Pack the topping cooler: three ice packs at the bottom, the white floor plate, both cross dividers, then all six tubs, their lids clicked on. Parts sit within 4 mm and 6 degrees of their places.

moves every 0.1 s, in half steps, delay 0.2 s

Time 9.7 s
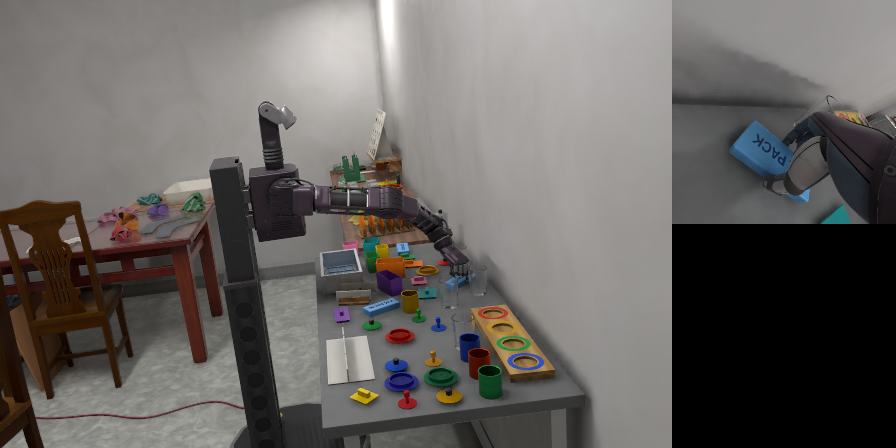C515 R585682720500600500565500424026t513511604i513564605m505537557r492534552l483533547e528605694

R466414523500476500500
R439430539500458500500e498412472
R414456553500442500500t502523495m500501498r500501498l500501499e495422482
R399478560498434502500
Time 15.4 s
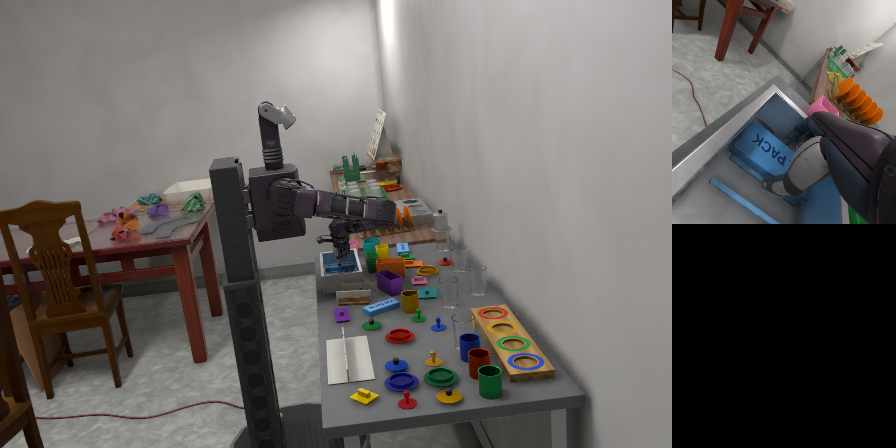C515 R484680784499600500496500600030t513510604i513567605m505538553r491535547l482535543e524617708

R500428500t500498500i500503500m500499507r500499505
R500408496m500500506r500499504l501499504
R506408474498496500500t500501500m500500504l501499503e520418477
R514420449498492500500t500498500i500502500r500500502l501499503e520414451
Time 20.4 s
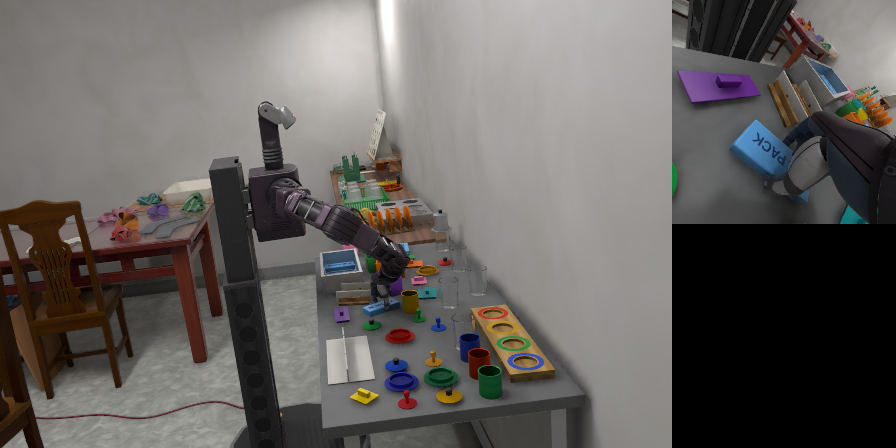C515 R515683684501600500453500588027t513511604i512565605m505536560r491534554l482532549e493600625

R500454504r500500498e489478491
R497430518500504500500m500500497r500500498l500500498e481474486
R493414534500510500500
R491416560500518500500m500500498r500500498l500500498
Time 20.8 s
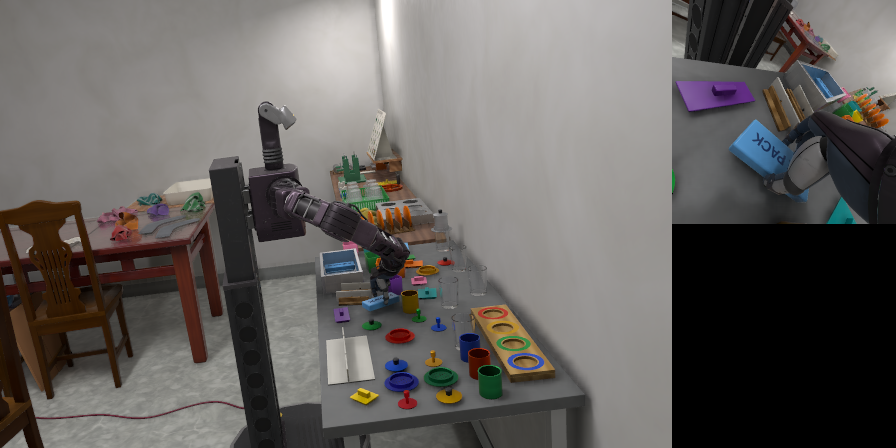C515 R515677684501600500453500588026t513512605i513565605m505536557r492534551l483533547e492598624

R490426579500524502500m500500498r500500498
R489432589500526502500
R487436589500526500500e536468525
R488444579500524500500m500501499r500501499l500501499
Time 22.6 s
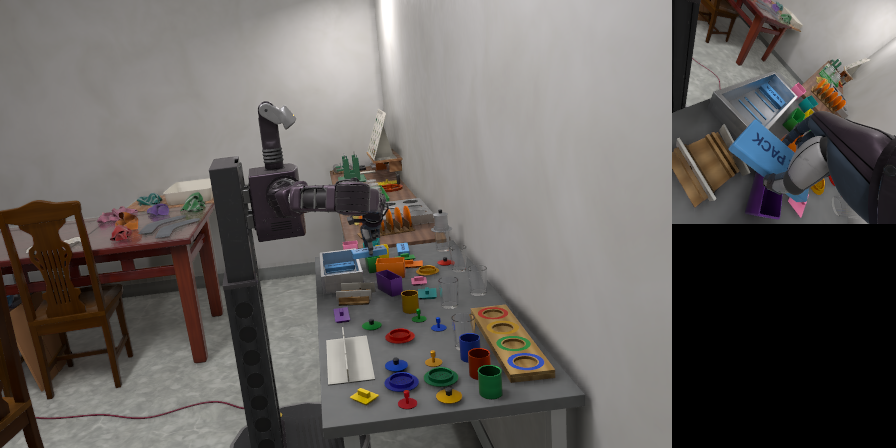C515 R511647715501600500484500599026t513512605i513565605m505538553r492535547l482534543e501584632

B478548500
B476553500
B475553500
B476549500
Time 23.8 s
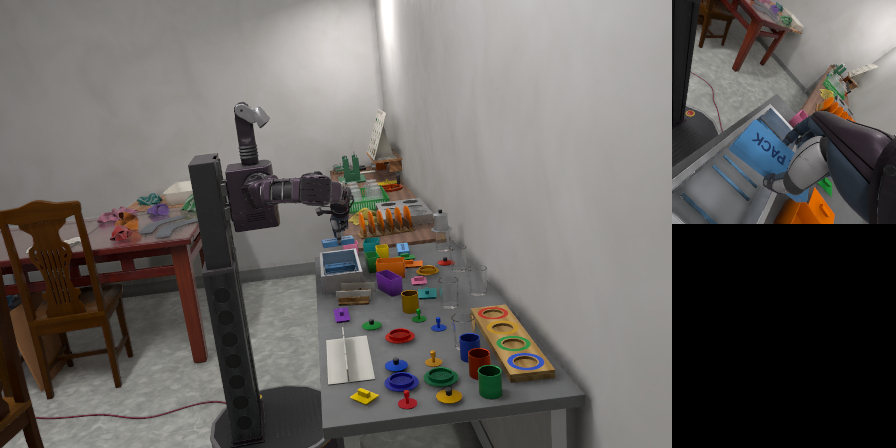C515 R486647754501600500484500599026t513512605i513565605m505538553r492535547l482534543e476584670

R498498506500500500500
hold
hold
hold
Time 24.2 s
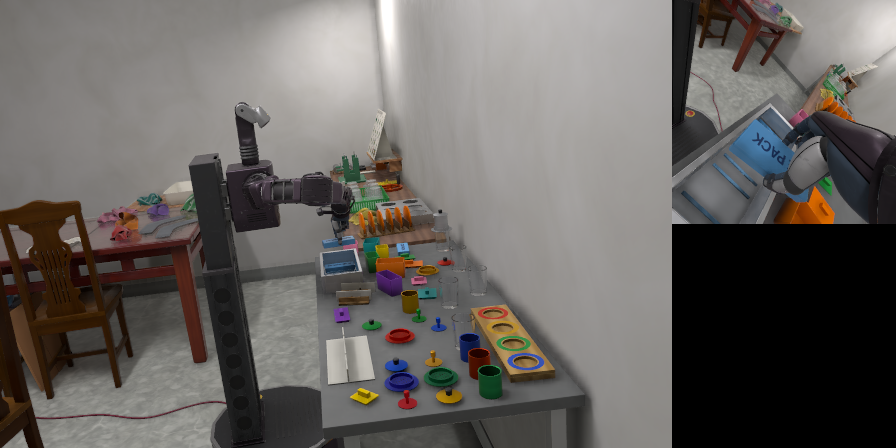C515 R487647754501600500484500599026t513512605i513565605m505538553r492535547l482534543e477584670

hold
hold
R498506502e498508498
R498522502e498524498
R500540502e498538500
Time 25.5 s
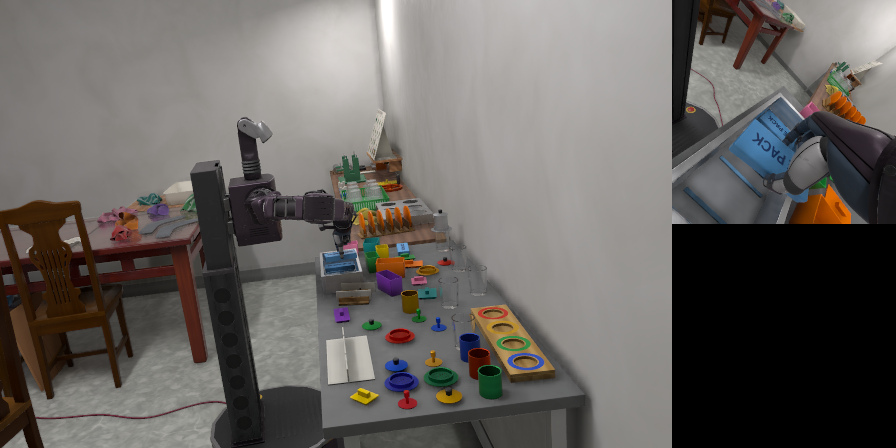C515 R487660754500600500484500599026t513512605i513565605m505538553r492535547l482534543e477597670

hold
R496506520500506500500
R493512538498512500500
R490516547498514500500
R490516545500514500500
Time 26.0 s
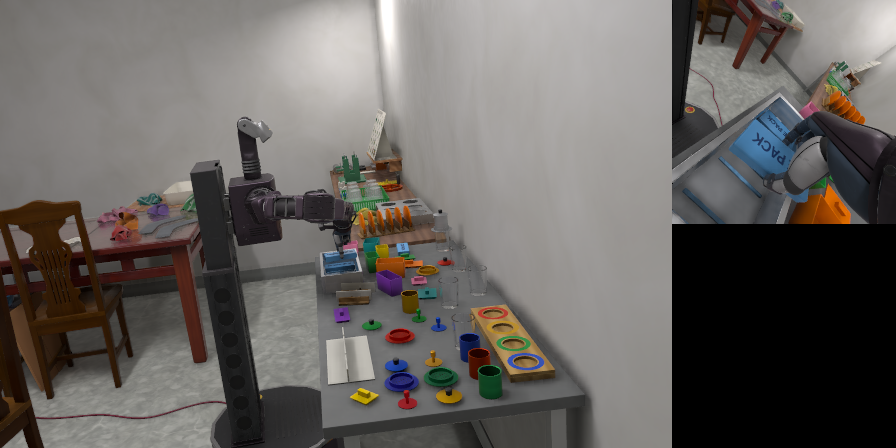C515 R487660755500600500486500599026t513512605i513565605m505538553r492535547l482534543e478597671

R492510531500510498500
R495504518500506498500
R497500508
hold
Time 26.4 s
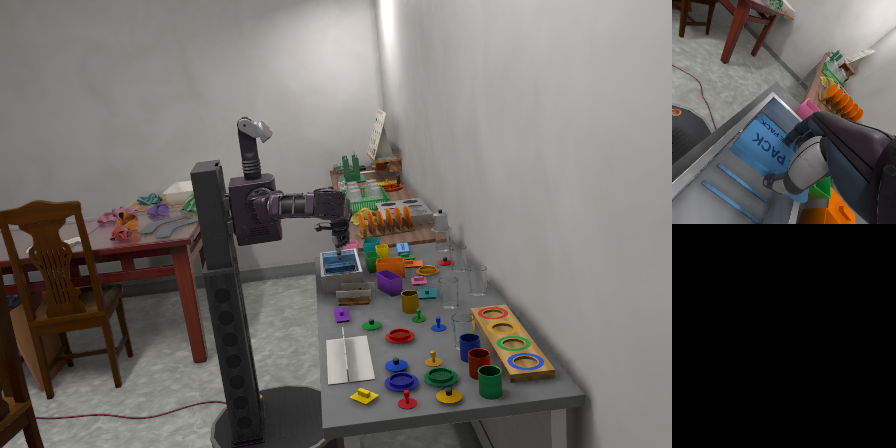C515 R485663763501600499495501600026t513512605i513565605m505538553r492535547l482534543e485598678

hold
R498500502
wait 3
R500516502500500502500
R502534502500500504500
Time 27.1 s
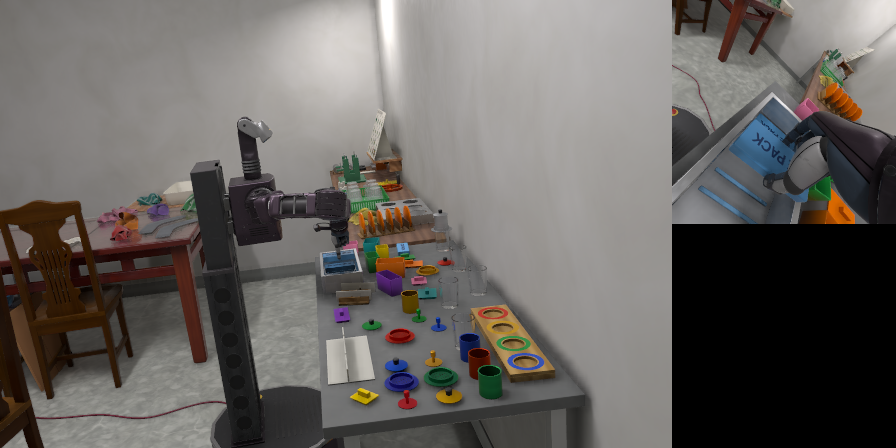C515 R485663764501600499496501600026t513512605i513565605m505538553r492535547l482534543e486598678

R500546502
R500548502
R498548502e508528507
R498546502
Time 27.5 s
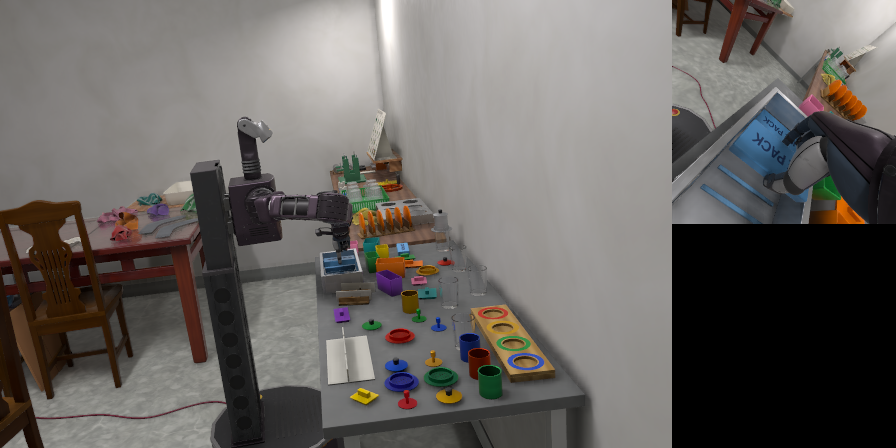C515 R485669764499600499496501600026t513512605i513565605m505538553r492535547l482534543e487602679

R498538502
R498528502
R500516502
hold
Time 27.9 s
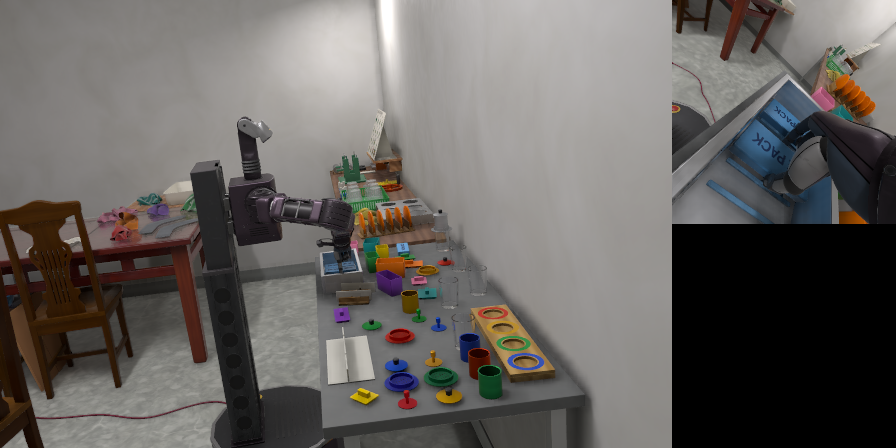C515 R485679764499600499496501600026t513512605i513565605m505538553r492535547l482534543e488607681

hold
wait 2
Rt501511498i501489498
Rt499500500i500499500
R498498502t500498500i500502500
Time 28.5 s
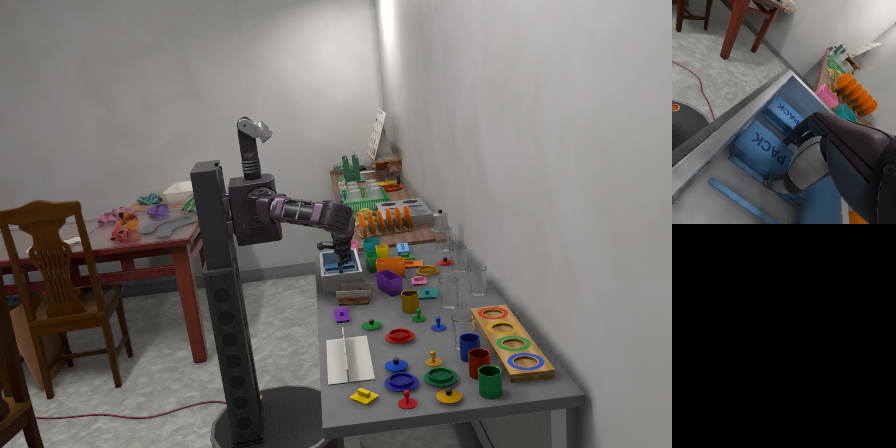C515 R485681764499600499496501600027t513511605i513565605m505538553r492535547l482534543e488609681

R498496502t500496500i500504500
R500478502t500495500i500506500m500499502r500500501l500500501
R504456504500502500500m500500505r500499504l500499504
R515434517500512500500t500498500m500499506r500499503
R530424532500524500500t500498500i500503500m500500505r500499505
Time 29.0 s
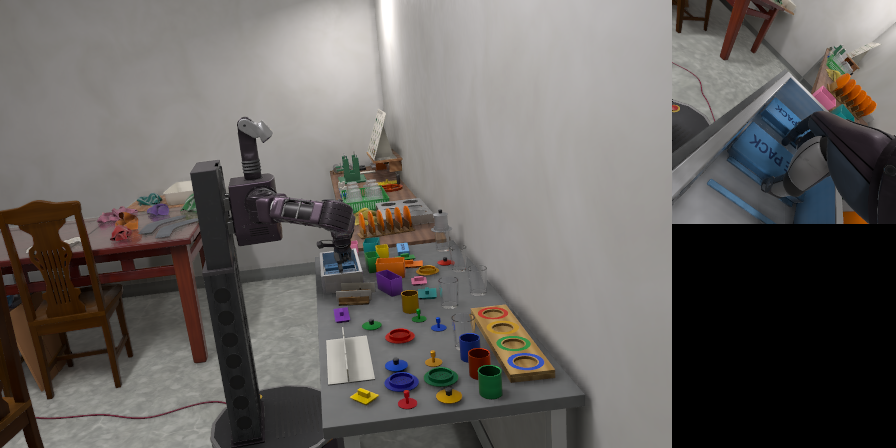C515 R485678764499600500496500600034t513507605i513570605m505537554r492535548l482534543e488608681

R552436552500540500500m500500504l501499503e524470532
R571456568500554500500m500500503r500500504
R580476578500562498500r500500502
R582486581500564498500r500500502l500500501
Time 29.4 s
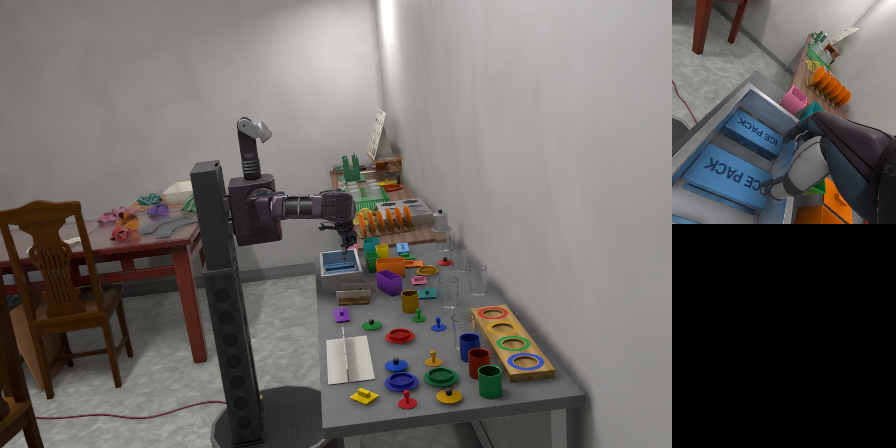C515 R493665771499600500517501599038t513505605i513574605m505537561r492534553l482533548e490601684

R584492583500564498500l500500501
R584496583500564498500
R584500583500564498500e534514607
R582504581500564498500e527512610
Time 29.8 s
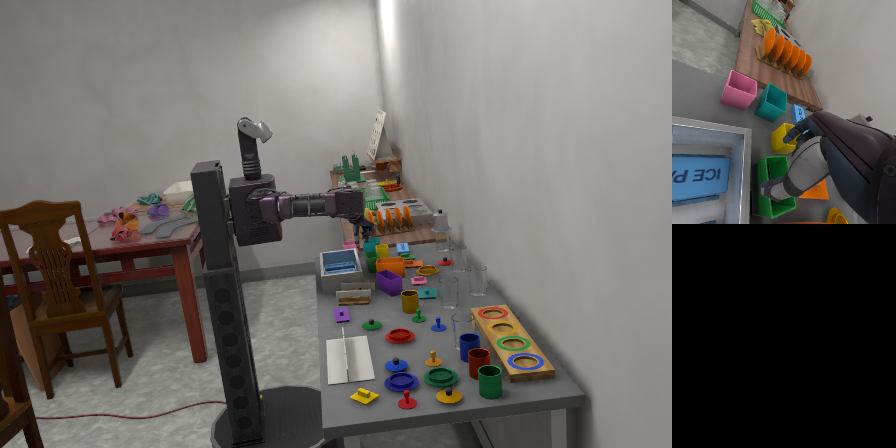C515 R510661788499600500557501582038t513504605i513574605m505536562r492534556l482533549e499603700

R582510581500564498500
R582514583500566498500
R582518581498564498500
R580522580498562498500e485520635
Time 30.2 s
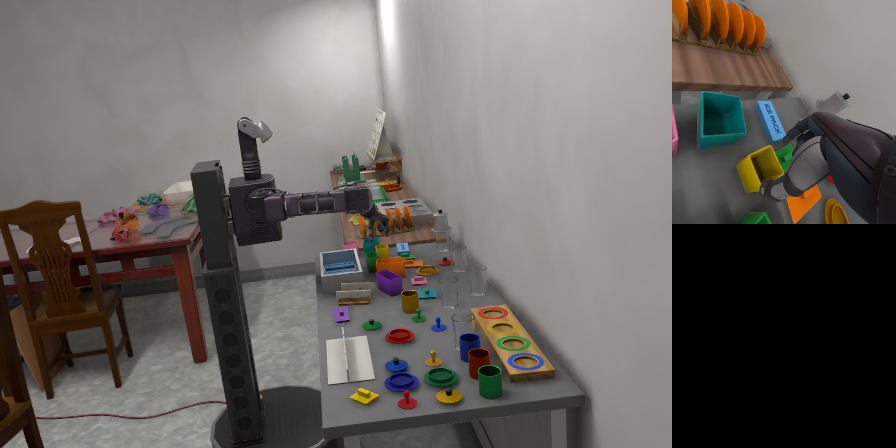C515 R527662804499600500587501549038t513504605i513574605m505536562r492534556l482533550e505606722

R576524574498558496500
R567526565498554496500
R545532546500538498500
R524536526500522498500
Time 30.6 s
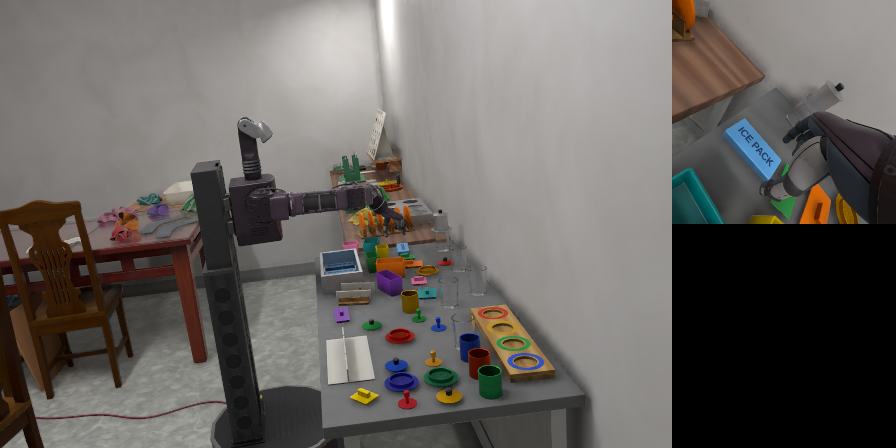C515 R543667819499600500600501508038t513504605i513574605m505536562r492534556l482533550e502610749

R511528509
R504518502
hold
hold
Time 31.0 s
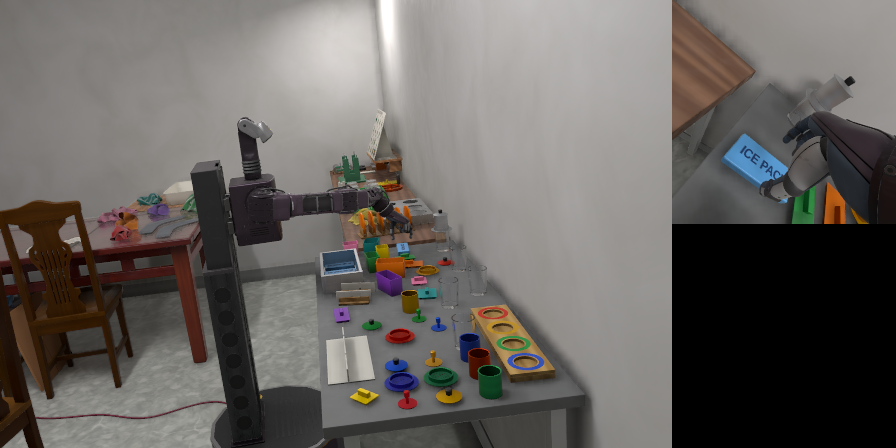C515 R549672824499600500600501494038t513504605i513574605m505536562r492534556l482533550e496616765

hold
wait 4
R496498498
hold
hold
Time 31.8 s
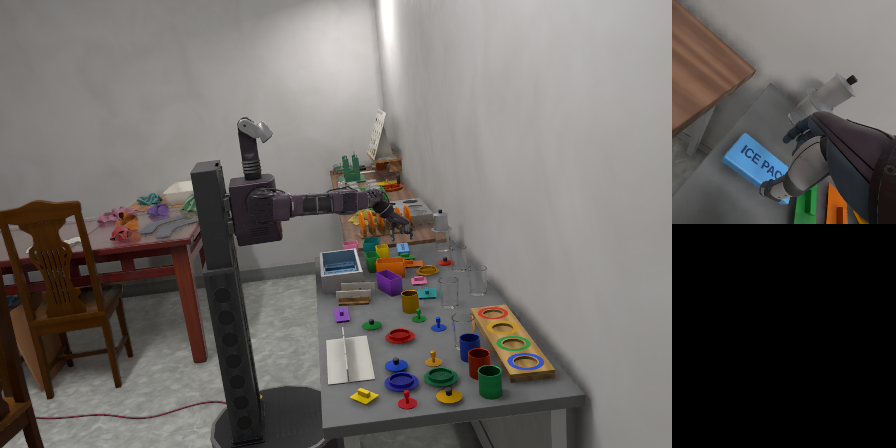C515 R549673824500600500600500494038t513504605i513574605m505536562r492534556l482533550e495617765

R498500500
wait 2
R498514500
R498528500
R498538502e487534507
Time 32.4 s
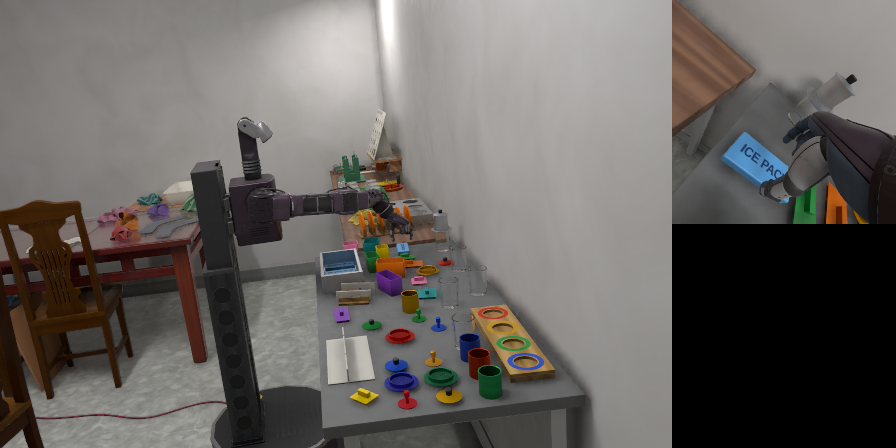C515 R548673824500600500600500494038t513504605i513574605m505536562r492534556l482533550e496617764

R498536502t500504500i500495500e487536507
R498530500
R498522500t500504500i500495500
R498512500t500503500i500495500
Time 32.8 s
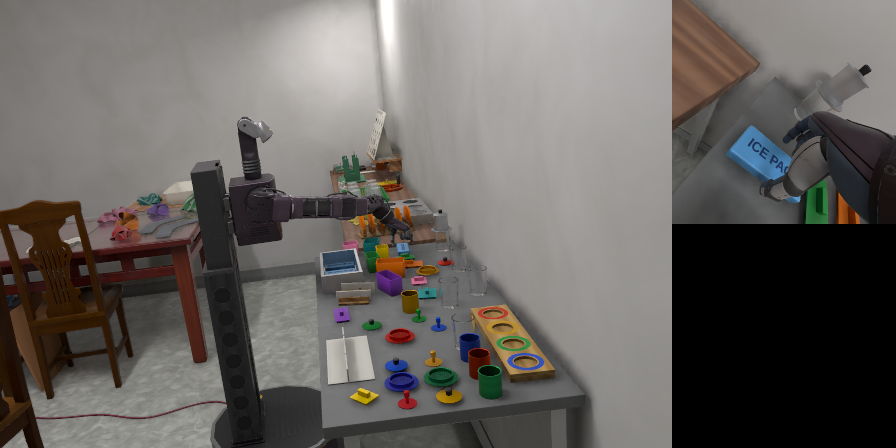C515 R548680824500600500600500494037t513505605i513573605m505536562r492534556l482533550e494622766

Rt500503500i500495500
Rt500503500i500495500
Rt500504500i500498500
Rt500505500i500496500
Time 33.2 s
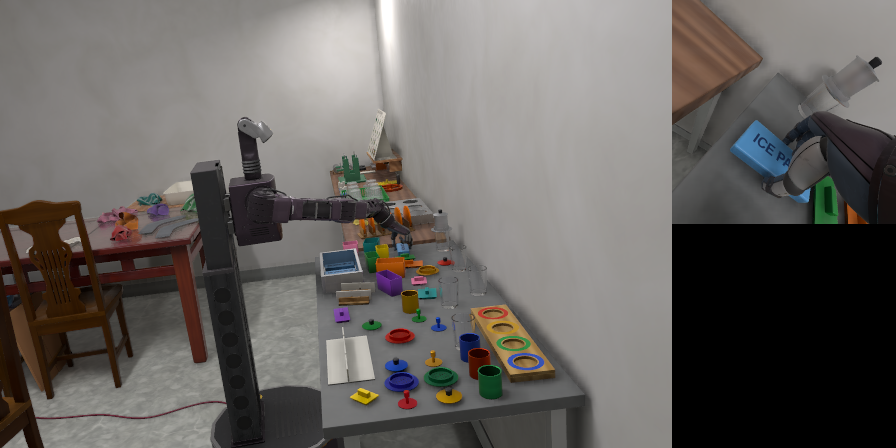C515 R548683824500600500600500494030t513509605i513567605m505536562r492534556l482533550e493624766

Rt501513499i501488498m500500498r500500498l500501499
Rt501520496i502480495m500500497l500500498
Rt501521496i502479495r500500497l501500498
R498496500t501522496i502478495m500500497l501500498
R498488500r500500498l501500498
R498470500m500500497r500500498l500500498
R496452498r500500498l500500498
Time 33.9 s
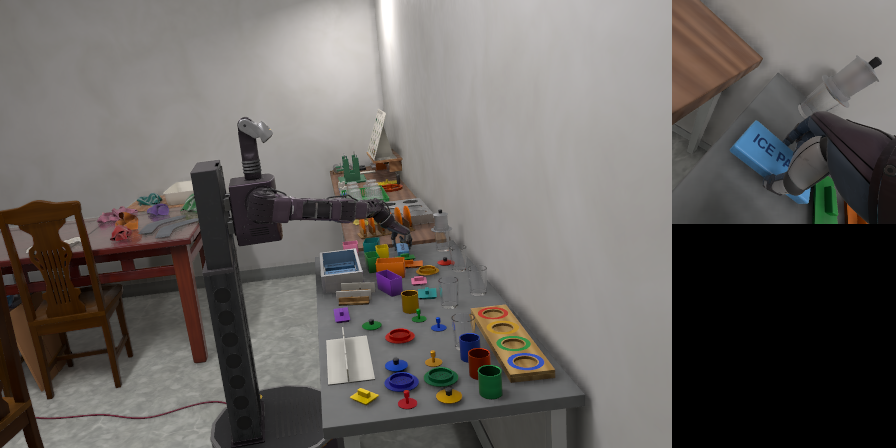C515 R548683824500600500600500494026t513511605i512564605m505537558r492534553l483533547e493624766

R489426489500494500500
R478412474500484500500m500500498r499500498l500500498
R462420449500470500500e547448389
R445442428500458500500m500500498r500500498l500501499e542452369
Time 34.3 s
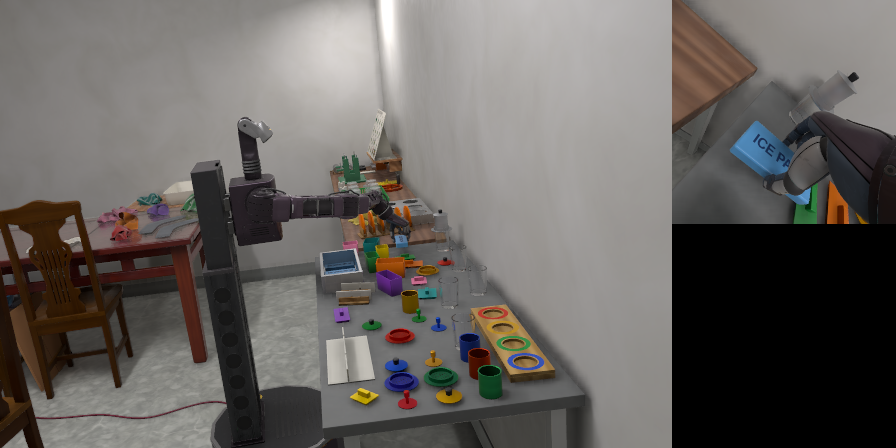C515 R547672823500600500600500497026t513511605i512564605m505537556r492534551l483533545e496620762

R433462412500450502500e531460358
R427476410500446502500
R425484410498446502500t501523495m500501499r500501499l500501499
R425488408498444502500
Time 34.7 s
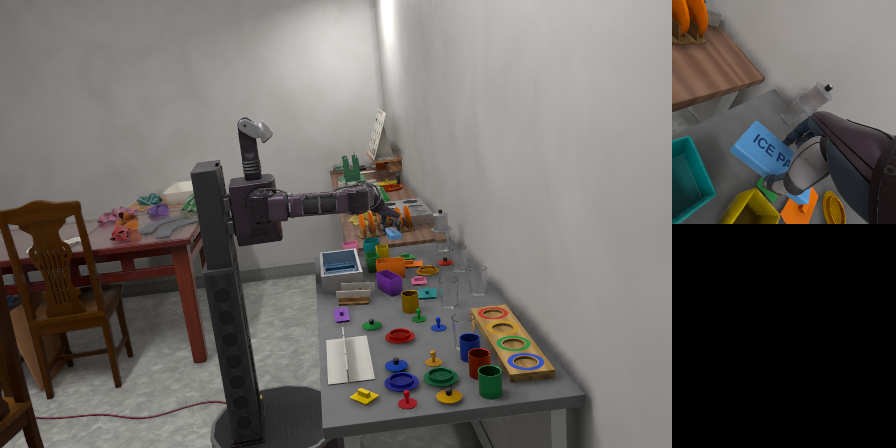C515 R536661808501600501596499526026t513511605i512564605m505537554r492534549l482534544e504610738

R425492408500444502500
R425494408500444502500e466488373
R425496410500444502500t501522496r499501499e457482380
R425498410498444502500
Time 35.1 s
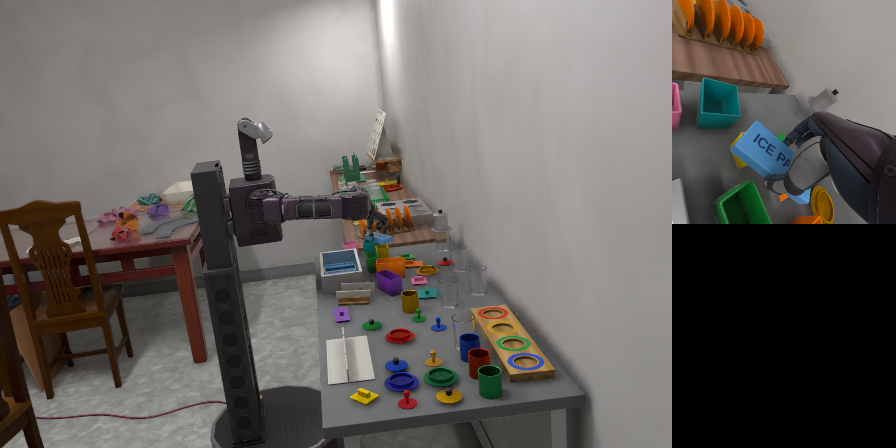C515 R522659790501600501580499561026t513512604i512564605m505538553r492535548l482535543e503608711

R425504410498446502500
R425504410500446502500
R425510410500444502500
R427512410500444502500
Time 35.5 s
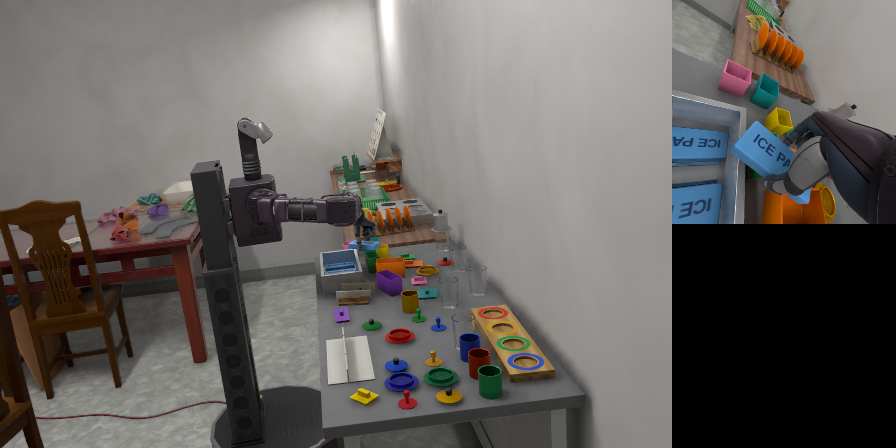C515 R507659771501600500551500586027t512511605i512564605m505538553r491535547l482535543e492605687

R430514416500446502500
R438514425500452502500
R449512438500460500500
R460510453500470500500
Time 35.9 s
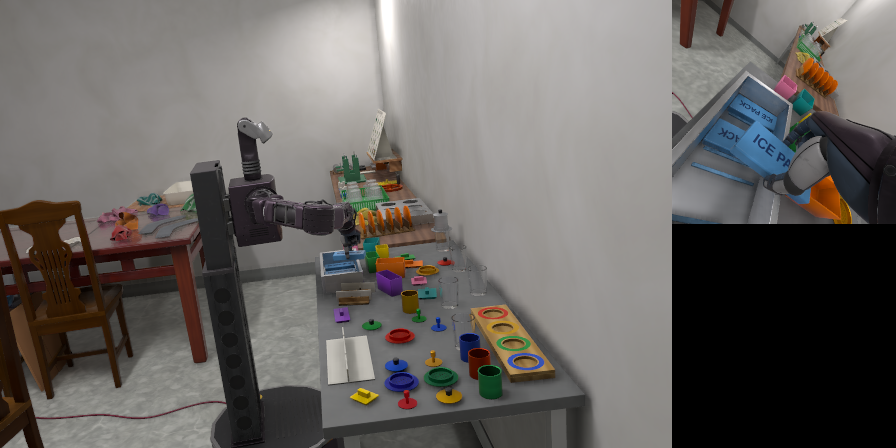C515 R493661753500600500516500599027t512511605i512564605m505538553r491535547l482535543e476605669

R474506472500480502500
R487504487
hold
hold
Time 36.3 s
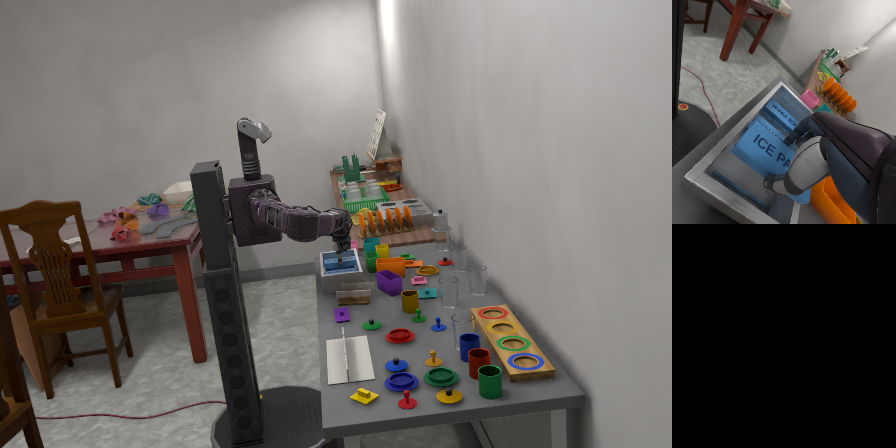C515 R485663744500600500497500600027t512511605i512564605m505538553r491535547l482535543e465606661

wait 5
R500500504
hold
hold
hold
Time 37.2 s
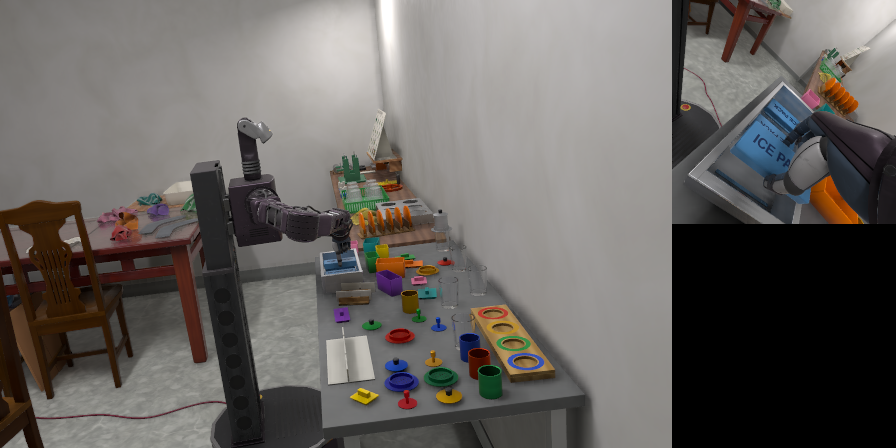C515 R485663744500600500497500600027t512511605i512564605m505538553r491535547l482535543e464606661

R500516502500496500500e508496505
R500532504498496502500e513500507
R500546504
R500550504
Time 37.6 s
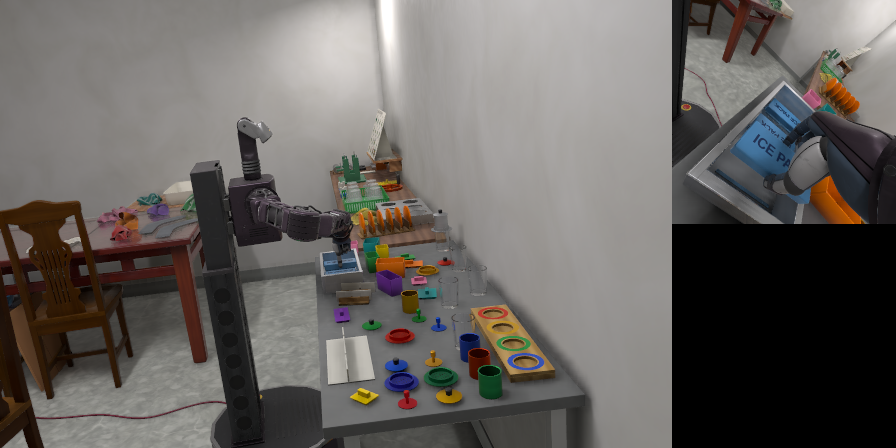C515 R485665744500600500495500600027t512511605i512564605m505538553r491535547l482535543e465606661

R498550502
R498546500
R498536502
R500528502
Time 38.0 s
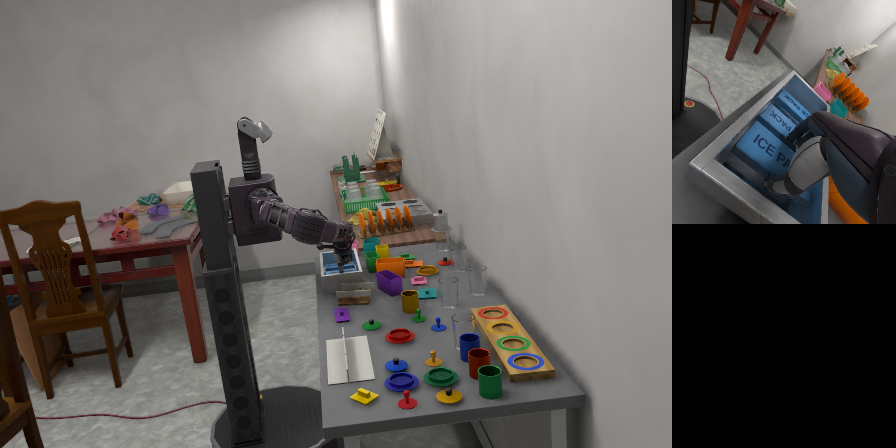C515 R486676744499600499495501600027t512511605i512564605m505538553r491535547l482535543e468609663

R500514502
hold
hold
R500500502
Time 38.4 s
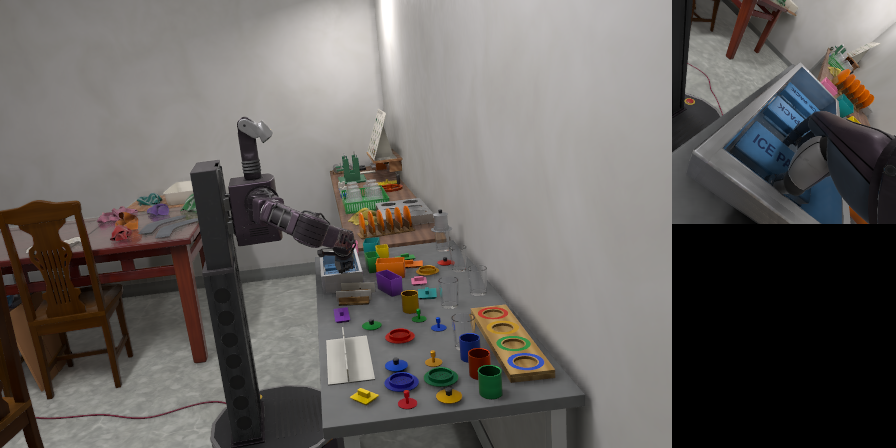C515 R486681744499600499495501600027t512511605i512564605m505538553r491535547l482535543e469612664

hold
hold
R500498502t500517497i503483496
Rt500506499i501494499
Rt500499500i500501500
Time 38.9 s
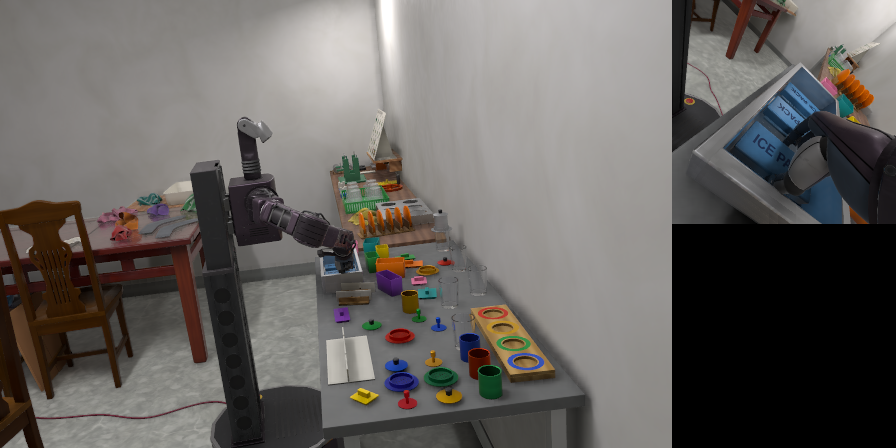C515 R486681744499600499495501600027t512511605i512564605m505538553r491535547l482535543e469612664

R498494502t500497500i499503500
R498480502t500495500i499505500
R500462502t500494500i500508500m500499504r500500503l500500502
R500444502t500498500i500505500m500499506r500499503l500499502
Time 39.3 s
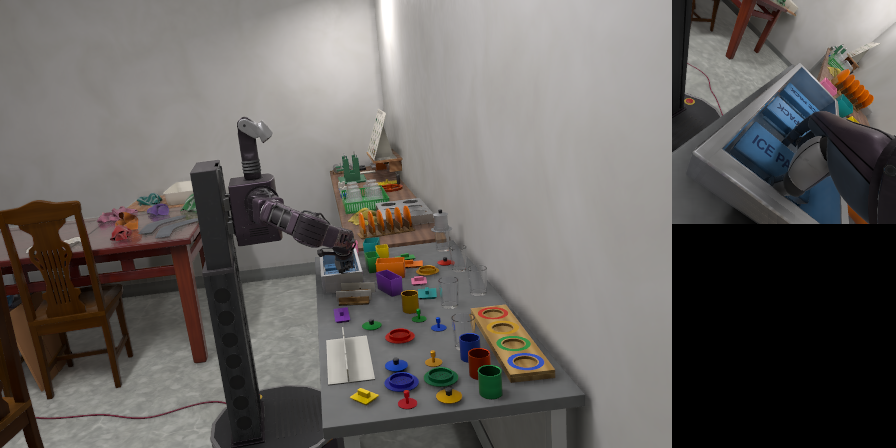C515 R486680744499600499495501600031t512508604i512567605m505538553r491535547l482535543e469611664

R498432502m500499506r500500504l500498505
R498438502m500500505r500500503l500499503
R500454502t500501500m500500504r500500503
R500474502l501500501
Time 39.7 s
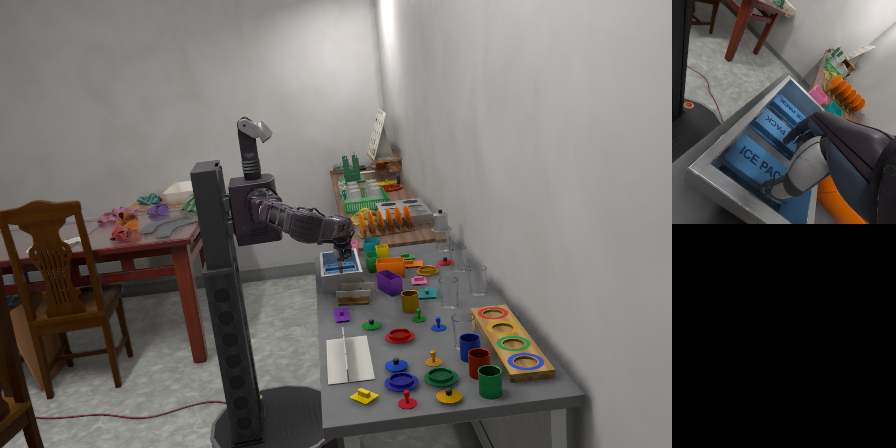C515 R486668744499600499495501600036t512505604i512572605m505536559r491535551l482533546e467608662

R500488502r500500502l501500501
Rl500500501
Rl500500501
Rr500500501l500500501
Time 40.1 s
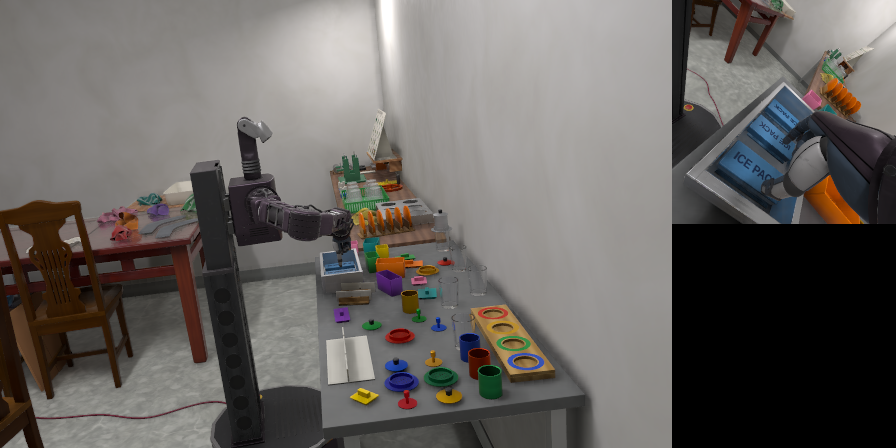C515 R486663744499600499495501600036t512506604i512572605m505536562r491535554l482533548e465606662

Rl501500501
Rr500499501
Ri501501500m500500501
Rt500497501i502505501m500501510l500500501
Rt500490500i505511500m499512529
Rt500486499i505513499m499531539
Rt501487498i505510499m500549531
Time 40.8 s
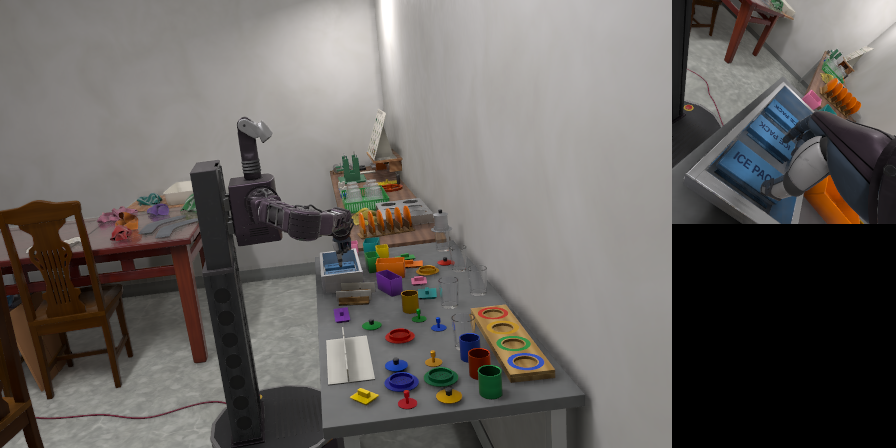C515 R486663744499600499495501600039t512504605i513576606m505536569r491534555l482533550e465606662

Ri504506499m501538514
Rm501524501
Rt500499500m501510499
hold
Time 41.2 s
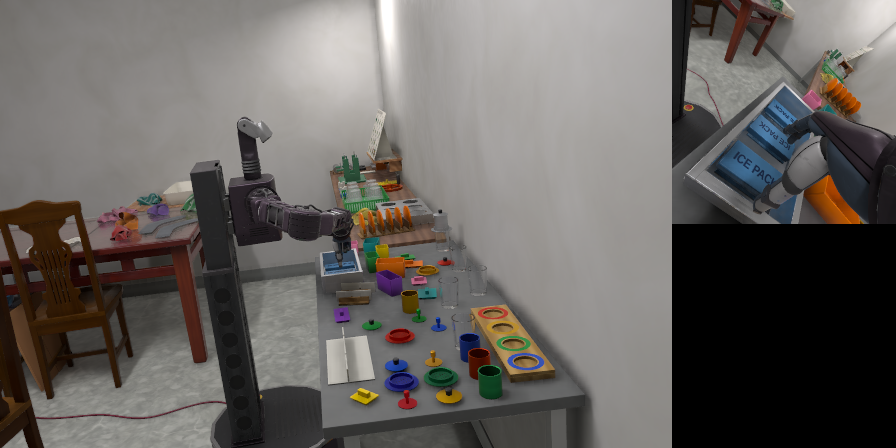C515 R486663744499600499495501600080t513490603i520588605m505582606r491534555l482533550e465606662

hold
R500498480502506500500t500509501i500491501m500489500
R498498454502516500500t500513501i500488501m500488500
R496498421502526498500t500512501i500488500m500488500
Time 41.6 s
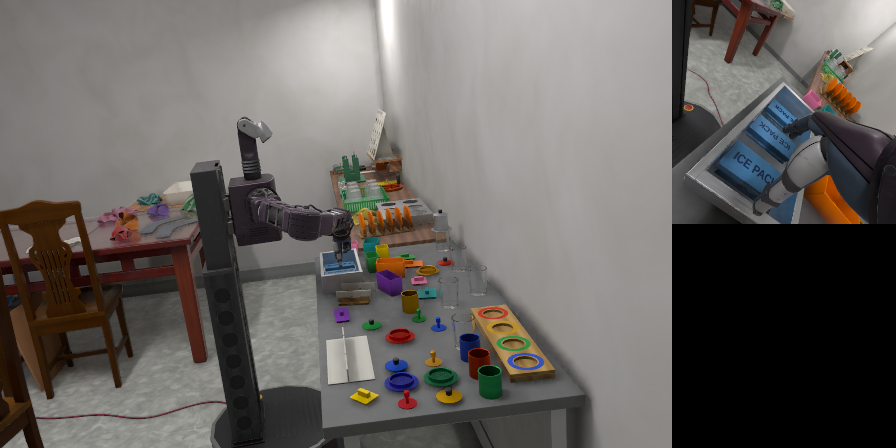C515 R486663744499600499495501600080t513490603i520588605m505589605r491534555l482533550e465606662

R498498400502534498500i500490500m500488500
R499500388502540500500t500504499i500489500m500488500
R499500386502540500500t500503498i500488500m500488500e361508481
R499500386502538500500t500508499i500489500m500488500e374516494
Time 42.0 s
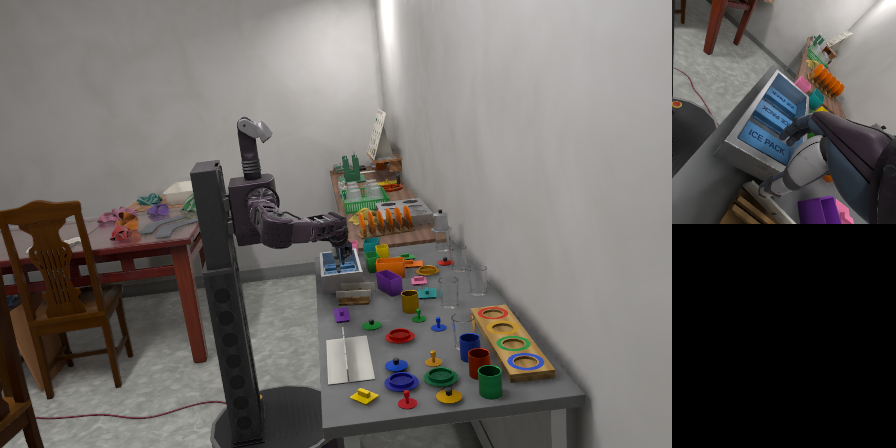C515 R486663727500600502515498599056t513504606i520572606m505572605r491534555l482533550e447607654

R499500388502538498500t500511500i500489500m500489500e387512503
R499500386500540498500t500512500i500494500m500495500e405510511
R501500386500540500500t500511500i500495500m500496500e421506512
R501500386500540500500t500502500m500499500e435508513
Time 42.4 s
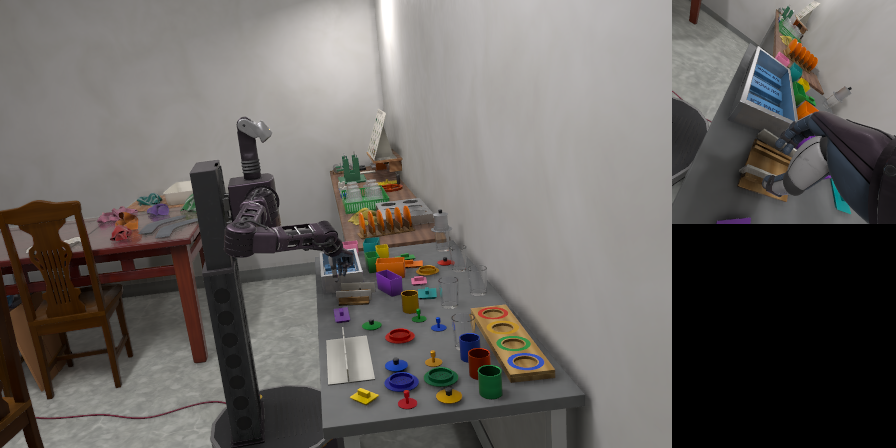C515 R485663703501600504542496591033t513512605i520558606m505558605r491534555l482533550e420609652

R501500384500540498500t500504499i499495499m500495499l500500499e449508514
R499500386500540498500t500504500i500499500m500499500l501500500e459508513
R499502386500540498500i500501500e467508511
R501504386500540498500t500502500i500501500m500500499e477510508
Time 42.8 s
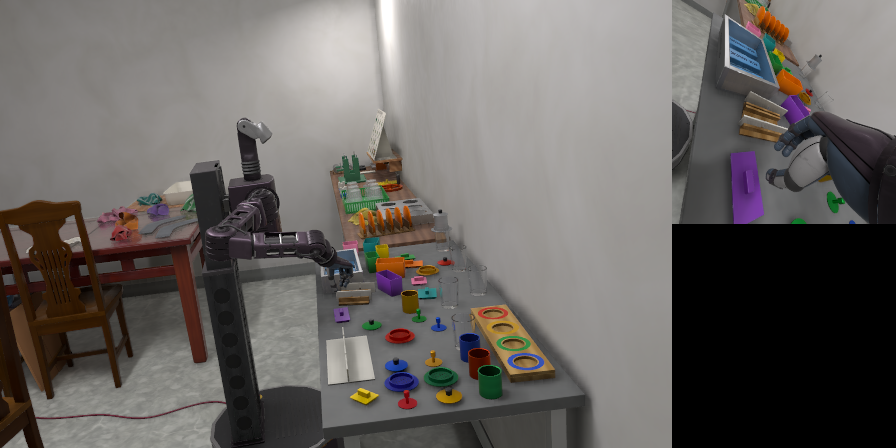C515 R485663679504600505566494575022t513519604i520553605m505554605r491534555l482533550e406611655

R501502386500540498500t500502500i500501500m500501500e488508505
R501502386500540498500
R501502386500540498500
R503502386500540498500
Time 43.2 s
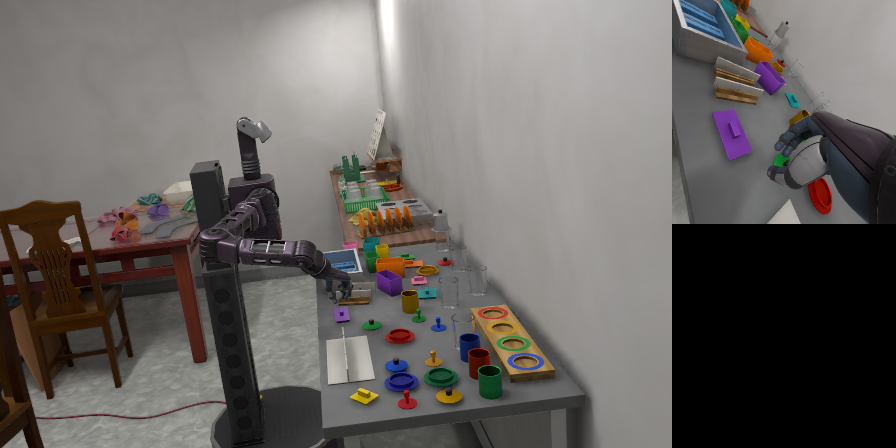C515 R485663655506600505584492554019t513523604i520555605m505555605r491534555l482533550e401613657

R503504386498540498500
R503504386498538498500
R503504388498538498500
R504510400498536498500
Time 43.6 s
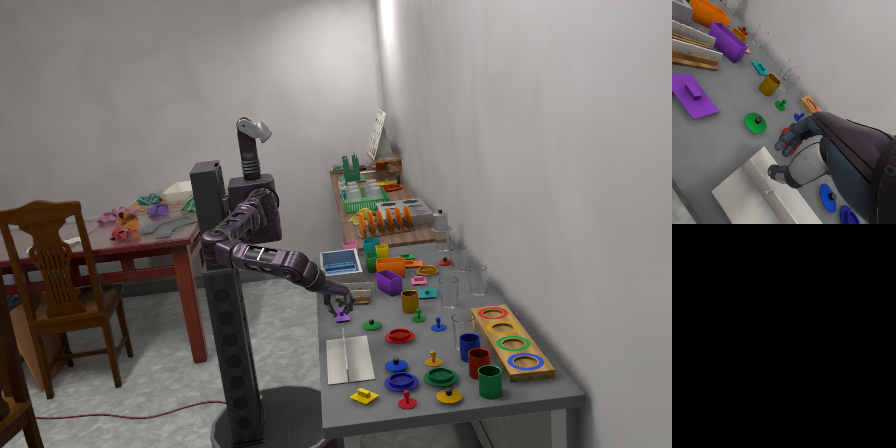C515 R484664631509600504595490528019t513524604i520555605m505555605r491534555l482533550e403613656

R505518416498530498500
R502530446498520498500
R504536474496510500500
R504528494
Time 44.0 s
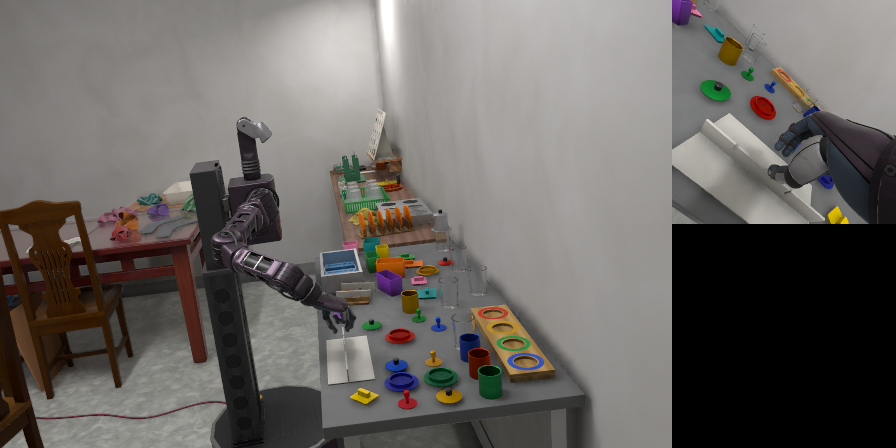C515 R484667611511599502599488505019t513524604i520555605m505555605r491534555l482533550e410615654

R504514500
R502504502500500500500
hold
hold
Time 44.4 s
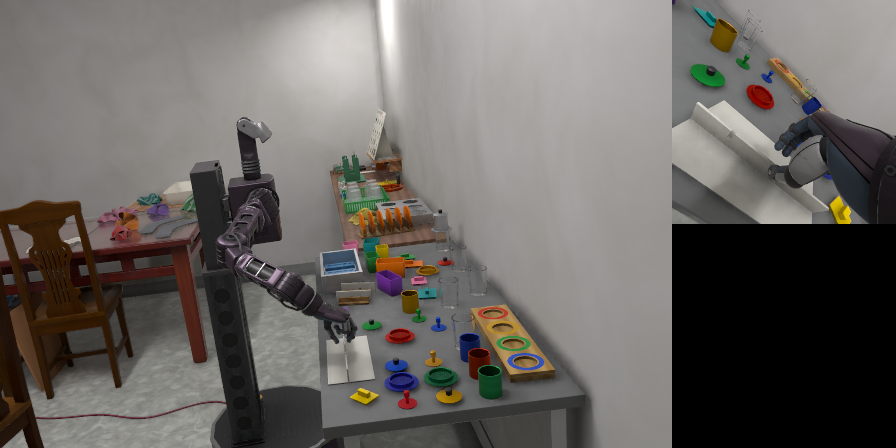C515 R484672609512599500599488503019t513524604i520555605m505555605r491534555l482533550e413617654

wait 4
R502498504
hold
hold
hold
R504508502
R506516502
R506522502
